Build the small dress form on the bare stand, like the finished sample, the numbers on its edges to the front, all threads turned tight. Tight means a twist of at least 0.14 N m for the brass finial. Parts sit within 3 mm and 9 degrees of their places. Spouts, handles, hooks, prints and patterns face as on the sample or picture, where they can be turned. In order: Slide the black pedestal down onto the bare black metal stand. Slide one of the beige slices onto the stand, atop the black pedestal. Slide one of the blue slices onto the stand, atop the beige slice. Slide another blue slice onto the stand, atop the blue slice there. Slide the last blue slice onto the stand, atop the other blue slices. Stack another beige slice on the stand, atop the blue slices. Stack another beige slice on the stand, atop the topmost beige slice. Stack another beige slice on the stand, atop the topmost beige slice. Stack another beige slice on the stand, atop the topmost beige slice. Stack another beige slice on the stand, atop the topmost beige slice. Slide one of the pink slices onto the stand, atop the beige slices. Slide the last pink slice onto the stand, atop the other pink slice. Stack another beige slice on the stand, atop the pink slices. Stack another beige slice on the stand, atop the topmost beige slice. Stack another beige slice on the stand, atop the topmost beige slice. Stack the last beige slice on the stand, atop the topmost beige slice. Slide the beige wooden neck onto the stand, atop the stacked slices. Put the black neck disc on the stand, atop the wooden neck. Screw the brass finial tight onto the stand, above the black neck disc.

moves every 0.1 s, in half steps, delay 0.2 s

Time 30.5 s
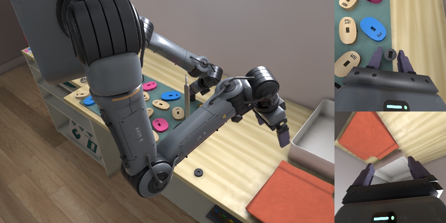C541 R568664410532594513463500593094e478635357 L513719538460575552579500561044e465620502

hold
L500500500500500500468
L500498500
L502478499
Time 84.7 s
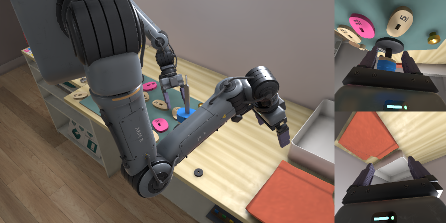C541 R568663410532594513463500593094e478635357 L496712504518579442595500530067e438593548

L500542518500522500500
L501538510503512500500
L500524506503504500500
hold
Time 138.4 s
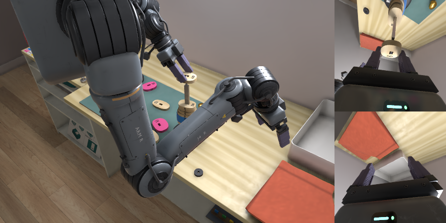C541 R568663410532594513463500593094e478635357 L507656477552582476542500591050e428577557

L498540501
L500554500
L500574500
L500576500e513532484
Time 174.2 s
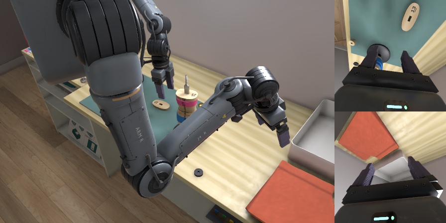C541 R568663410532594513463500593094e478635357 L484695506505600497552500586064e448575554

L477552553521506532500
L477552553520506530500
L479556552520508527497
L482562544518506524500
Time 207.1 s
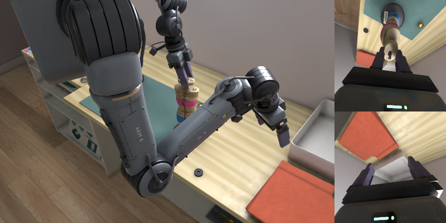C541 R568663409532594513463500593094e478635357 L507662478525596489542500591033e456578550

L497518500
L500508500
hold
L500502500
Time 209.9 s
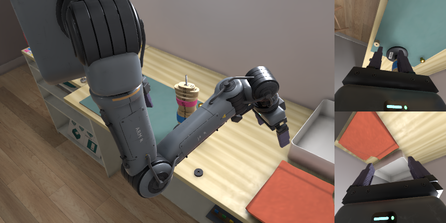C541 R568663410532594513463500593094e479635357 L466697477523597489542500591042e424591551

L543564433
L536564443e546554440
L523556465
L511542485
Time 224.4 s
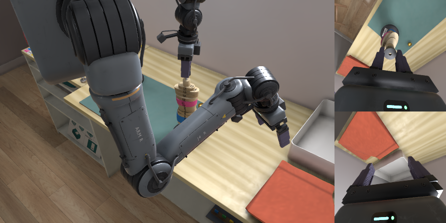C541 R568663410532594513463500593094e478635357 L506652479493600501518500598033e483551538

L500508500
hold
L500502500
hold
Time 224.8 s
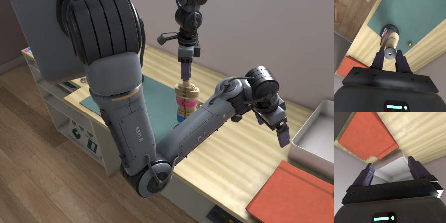C541 R568663410532594513463500593094e478635357 L506654479493600501518500598033e483552537

hold
L500508500
L500516500
L500518500
L500514500
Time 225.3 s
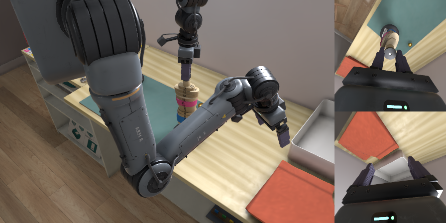C541 R568663410532594513463500593094e478635357 L506656479493600501518500598033e484553537

L500508500
hold
hold
L500502500501500502510
L500502500501500502508
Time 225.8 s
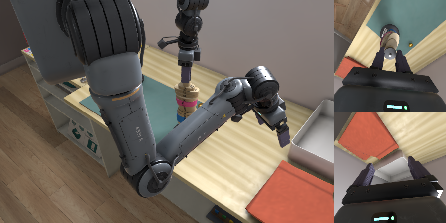C541 R568663410532594513463500593094e478635357 L506658479493600501519500598033e484555537

hold
hold
hold
hold
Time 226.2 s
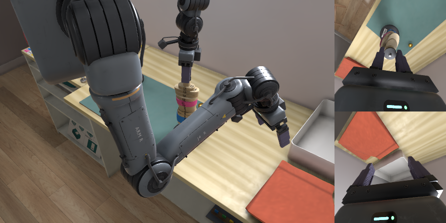C541 R568663410532594513463500593094e478635357 L506658479492600501519500598035e484555537

R498500504500496500485 L509496498
R492502512500490503500 L522486495e509484492
R486504520497480505500 L540478495e517480483
R482504528495472507500e495500525 L557472493e520478480
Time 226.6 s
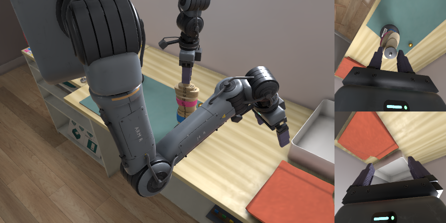C541 R568663410531594513461500592094e478635357 L507657478492600501519500598041e485555536

R480504532496466508500e497504531 L565490503e519490479
R479506531495464510500e500504531 L559526521e512512487
R481504527494464508500e502498527 L554556536500500497500e506528492
R482504523494464508500 L547574544e505540490
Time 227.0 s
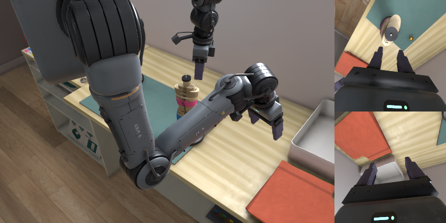C541 R564665416523596516441500581079e477635363 L519655479492600501519500598041e489551532

R482504523492464506500 L541584552e499542496
R484504524492464506500 L533588558500500497500e498548494
R486504520492464506500 L523590559499500496500e493548498
R487502519494464505500 L515588558e489548499
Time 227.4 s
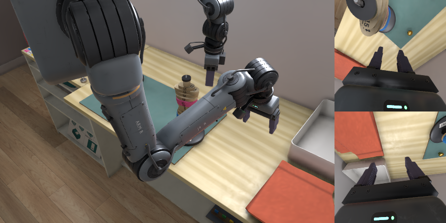C541 R560666422513598516421501562079e478635368 L529671489493600501518500598041e490559530

R486506517491466505500 L502590558499500496500e484552503
R486502517491466505500 L492588559e477554507
R489502515490464503500 L480588564500498494500e466560513
R489502515491464502500 L471584561
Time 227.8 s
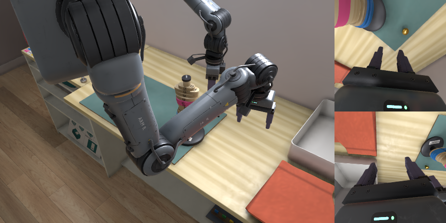C541 R557666426505599512408500538079e480634371 L532691502495600501519500598041e488570529

R489504515491464502500 L467582557499500496500
R489502515491464502500 L471580546499500496500e466556503
R491502511491470502500 L477570532e471554493
R494502508493478501500 L487552516500500497500e490540485
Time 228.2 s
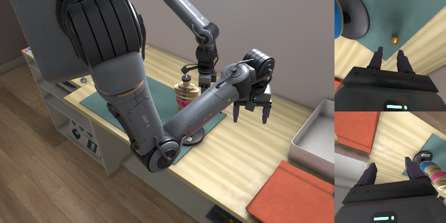C541 R554667429501600505401500511079e483633373 L526709515498600500518500598041e481582531

R498500504497486500500 L498532504
R501500502500494500500
L500502500
hold
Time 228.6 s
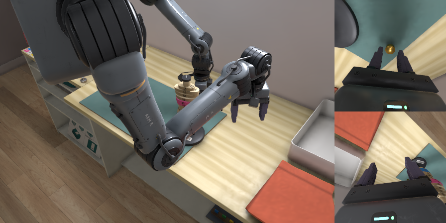C541 R553667430500600502400500496079e485633374 L523720518500600500518500598041e478591528

hold
R497500503497494500500 L500516500
R497500505494486500500 L500530500
R495502507493476498500 L499534498
R492502509492468499500 L501528502500500500460
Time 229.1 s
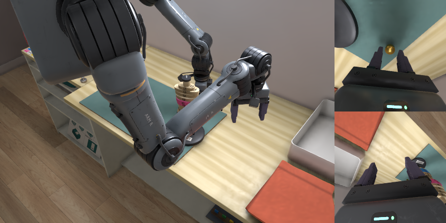C541 R553667431500600501400500494079e485633374 L523721518500600500518500598041e478592527

R490502513492464499500 L500516500
R493502514492464496500 L500502500
R495502512492464496500 L500484500
R493502511492464496500 L497464500
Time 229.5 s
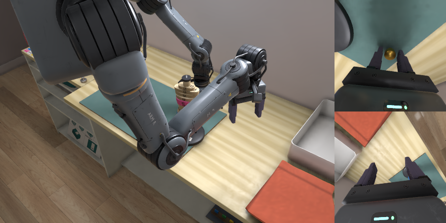C541 R551668433501600495404500472079e487633374 L523727518500600500518500598041e479597522

R495502512492464496500 L486438496
R495502512490464495500 L472416492e477434572
R496500511492464494500 L458406488500498500500e465432574
R496500511492464494500 L449406480500496500500e460436565
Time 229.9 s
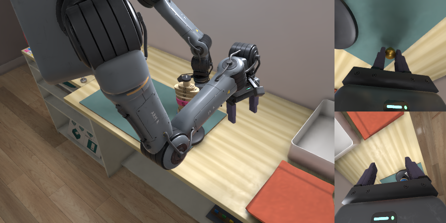C541 R550668435507599489415500447079e489632374 L522719517500600500518500598028e477591530

R495502512492464494500 L448408476498494501500e461442554
R496502511495464494500 L456408472498492501500e465450542
R496500511496466493500 L464406467500492500500e473450533
R495500512495466491500 L471404462500490500500
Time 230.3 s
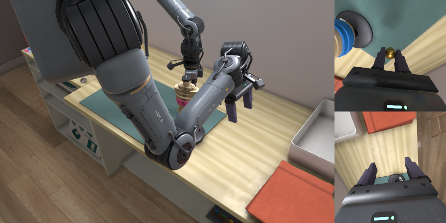C541 R549668438515598486433500426079e492632372 L512698513500600500515500599028e468576544

R498502513495464491500 L479404460500488503500
R498502513496464493500 L488404458500488503500
R498500513496464493500 L498404452498486501500
R498500513497464490500 L504406449498484501500e525458492
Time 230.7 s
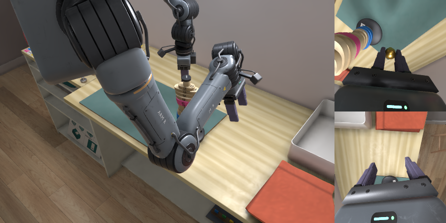C541 R548669441525596488456500410079e494632369 L505677506500600500507500600028e463566550

R499500514498464491500 L515408446501484502500e540454485
R498502513498464491500 L519414442501482502500e547460476
R496502514499464490500 L513434434498484501500e552454469
R496500514501466492500 L502456431498486501500e554458465
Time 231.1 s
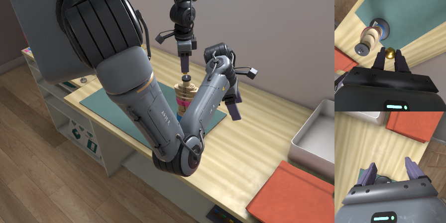C541 R548669443534594493482500402079e496631366 L506656495500600500496500600028e468557549

R496500511500474494500 L492482441500490500500
R498500507500482494500 L489500459500494500500
R498500504500490497500 L492504478
hold
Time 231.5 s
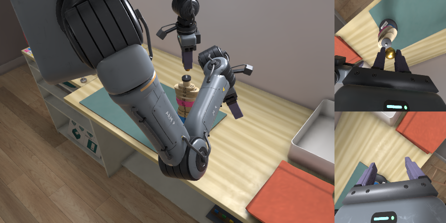C541 R547669446540591502506500400079e500630361 L507646481500600500485500599028e478550542

hold
hold
R500500503502494499500 L500508500
R500502506502486496500 L500516500
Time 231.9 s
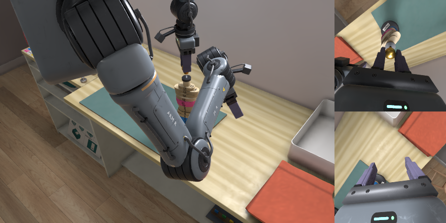C541 R547669447541591504511500401079e501629360 L506647478500600500484500599028e480551541

R498500507502476493500 L500514500
R496500511501468492500 L500510500
R494502515502464490500 L500510500
R496500517504464492500 L500510500
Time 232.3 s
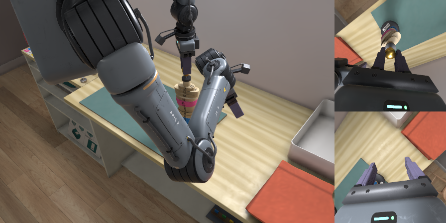C541 R546669448543590510521500402079e504628357 L506649478500600500484500599028e480553541

R496498514504464492500 L500508500
R494500515506464492500 L500508500
R495502512506464492500e551460467
R493500514505464493500
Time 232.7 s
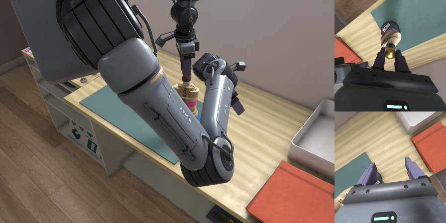C541 R545669451545586524547500412079e514622351 L506651478500600500484500599028e480554541

R492500515506464495500
R493500514508464494500
R490500513508464494500
R490498513509464495500
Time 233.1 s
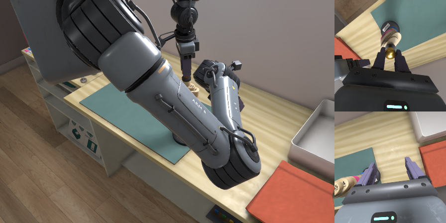C541 R544669455541582539569500428079e524614345 L506651478500600500484500599028e480554541

R490498513509464495500
R492500512509464495500
R490500513509464495500
R491500511510464497500
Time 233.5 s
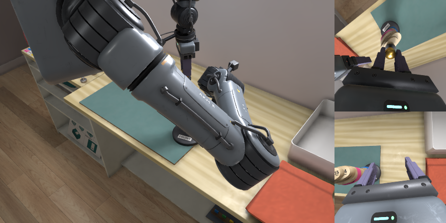C541 R542669458532578554586500449079e530608340 L506651478500600500484500599028e480554541

R489498512509464498500
R491498511509464498500
R489500512510464499500
R488502510510464499500
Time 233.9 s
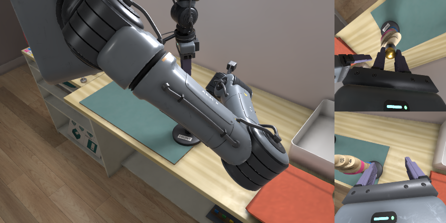C541 R540669460517573566597500475079e532604338 L506651478500600500484500599028e480554541

R488500510510464499500
R489498509510464499500
R488498508510464502500
R488498508510466502500
